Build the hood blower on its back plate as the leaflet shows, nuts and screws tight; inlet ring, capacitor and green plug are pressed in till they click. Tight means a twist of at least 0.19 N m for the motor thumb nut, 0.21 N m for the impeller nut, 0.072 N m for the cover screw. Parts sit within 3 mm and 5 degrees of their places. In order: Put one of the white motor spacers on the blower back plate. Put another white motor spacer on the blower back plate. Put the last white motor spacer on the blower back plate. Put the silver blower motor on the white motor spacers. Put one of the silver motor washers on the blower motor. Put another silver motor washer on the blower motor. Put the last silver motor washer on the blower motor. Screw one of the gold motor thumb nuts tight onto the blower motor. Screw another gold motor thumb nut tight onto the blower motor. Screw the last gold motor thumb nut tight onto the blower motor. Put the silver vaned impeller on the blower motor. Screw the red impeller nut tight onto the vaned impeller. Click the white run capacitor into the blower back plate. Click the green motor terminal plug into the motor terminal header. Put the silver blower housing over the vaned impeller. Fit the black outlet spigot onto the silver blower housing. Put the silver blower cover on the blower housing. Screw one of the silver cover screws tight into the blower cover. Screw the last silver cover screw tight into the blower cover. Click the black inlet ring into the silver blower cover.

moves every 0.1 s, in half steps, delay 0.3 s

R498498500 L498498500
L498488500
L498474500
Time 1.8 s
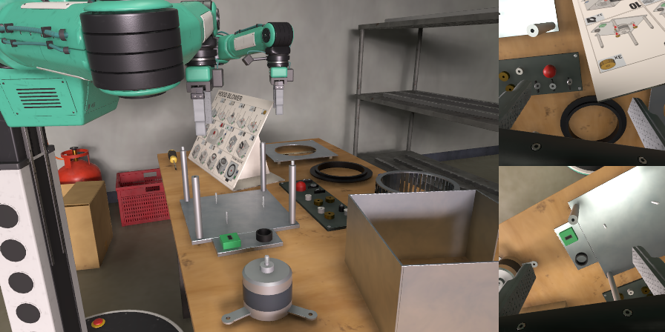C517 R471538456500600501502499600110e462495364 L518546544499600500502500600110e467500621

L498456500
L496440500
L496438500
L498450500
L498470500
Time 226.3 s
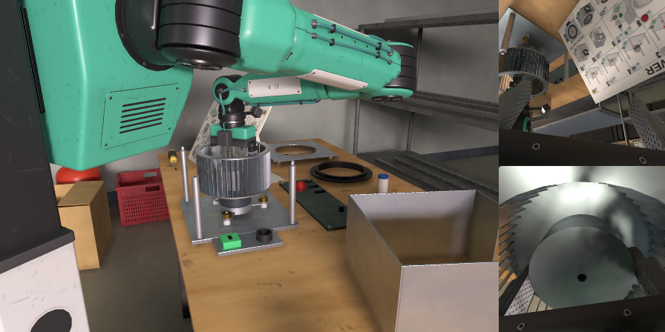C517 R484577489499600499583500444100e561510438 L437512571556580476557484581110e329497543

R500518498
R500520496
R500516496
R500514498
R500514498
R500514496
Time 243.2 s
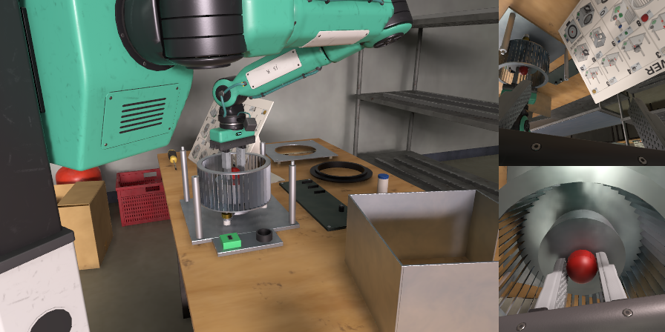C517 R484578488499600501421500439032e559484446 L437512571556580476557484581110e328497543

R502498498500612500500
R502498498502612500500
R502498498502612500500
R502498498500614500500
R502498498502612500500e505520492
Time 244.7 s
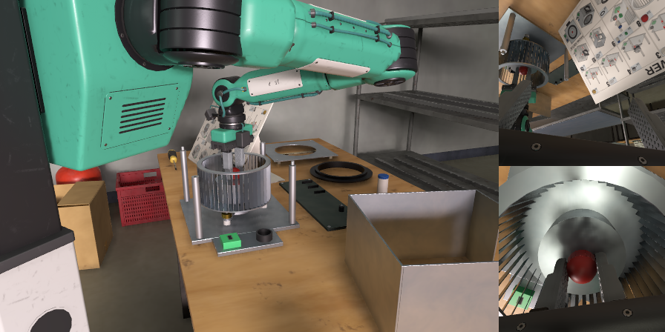C517 R484578488499600500571500570031e562503440 L437512571556580476557484581110e328497543

R502498496502612500500
R500498496500612500500e496526494
R500498496500612500500
R500498496500612500500
R500498496500610500500
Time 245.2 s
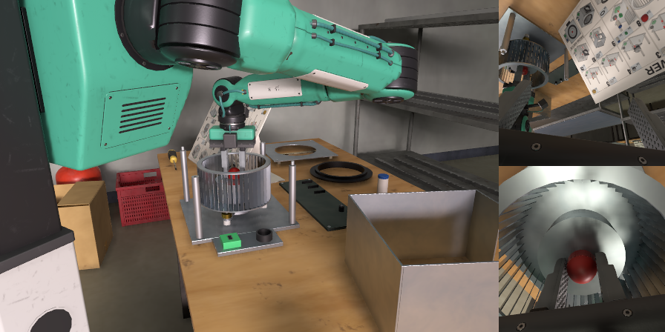C517 R484578489499600501597501475031e562511437 L437512571556580476557484581110e328497543

R500498496500610500500
R500498496500612500500
R500498496500614500500
R500498496500606500500e493530491
R500498496502566500500
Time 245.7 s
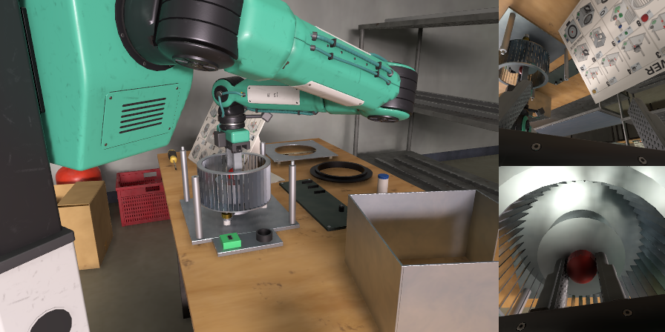C517 R484578489499600501530501405031e560519434 L437512571556580476557484581110e328497543

R500498496500524500500
hold
hold
R500498496500498500510
R500498496500500500508
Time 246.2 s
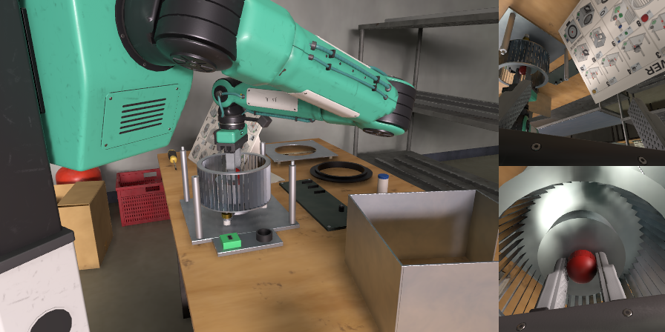C517 R484578489499600500470500405031e559525432 L437512571556580476557484581110e328497543

hold
hold
R500498498500492500500
R500498498500454500500
R500498498500412500500
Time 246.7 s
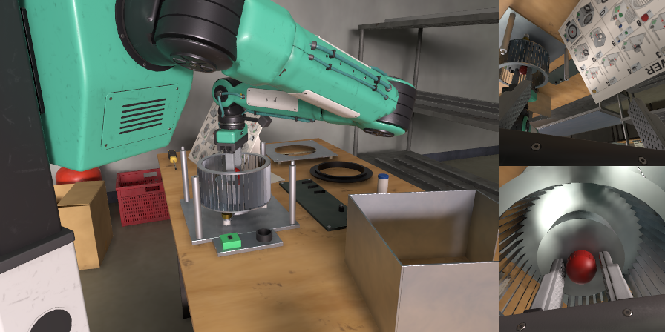C517 R484578488499600501470500405039e559525432 L437512571556580476557484581110e328497543

R500498498500392500500
R500498498500390500500e509460513
R500498498500388500500
R500498496500388500500
R500500496500388500500
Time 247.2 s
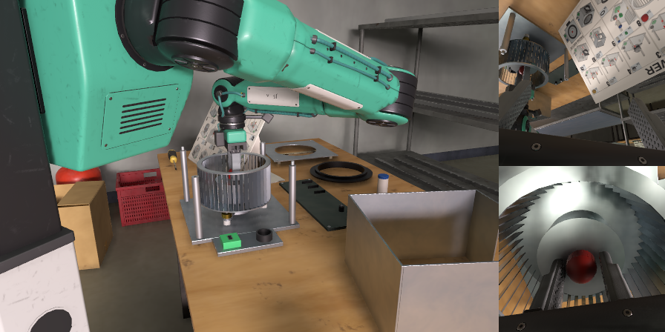C517 R484578488500600500532501405039e560521434 L437512571556580476557484581110e328497543

R500498498500388500500e505466510
R500498498500388500500
R500498498500388500500
R500498498500388500500
R502498498500390500500e501466510
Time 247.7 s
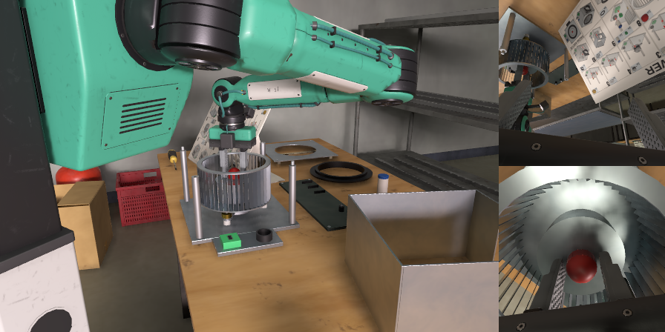C517 R484578488500600501597500477039e561512437 L437512571556580476557484581110e328497543

R500498496500388500500
R500496498500388500500
R500498498500388500500
R500498498500388500500
R500498496500388500500e497472510
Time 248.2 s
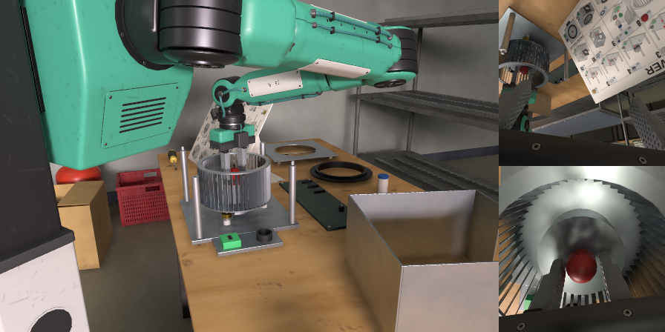C517 R484578488500600501570499572039e562503440 L437512571556580476557484581110e328497543

R500498496500388500500
R500498498500388500500
R500498498498388498500
R502498498500390498500e493474512
R500498498500390500500
